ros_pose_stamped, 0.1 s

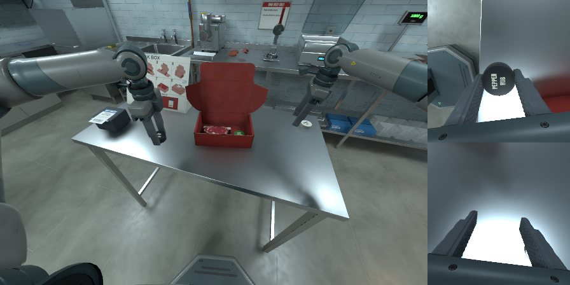R 707 -333 101, 5 14 -99, 95 -32 1, 74. L 526 245 114, 0 0 -100, 100 -1 0, 52. Base. Head 4 45. Camera 137 5 486, 71 5 -71, 8 -100 0
right_pose: {position: {x: 0.7075, y: -0.3330, z: 0.1009}, orientation: {x: -0.809, y: -0.583, z: -0.060, w: 0.040}}
right_gripper: {position: 0.0738}
left_pose: {position: {x: 0.5257, y: 0.2452, z: 0.1135}, orientation: {x: -0.710, y: -0.704, z: 0.001, w: 0.001}}
left_gripper: {position: 0.0515}
base: {forward: 0.0000, left: 0.0000, turn_left: 0.000}
head: {pan: 0.075, tilt: 0.781}

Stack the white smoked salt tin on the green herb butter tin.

right_pose: {position: {x: 0.7484, y: -0.3916, z: 0.0959}, orientation: {x: -0.838, y: -0.545, z: -0.035, w: 0.018}}
left_pose: {position: {x: 0.5258, y: 0.2452, z: 0.1129}, orientation: {x: -0.711, y: -0.704, z: 0.003, w: 0.000}}
left_gripper: {position: 0.0421}
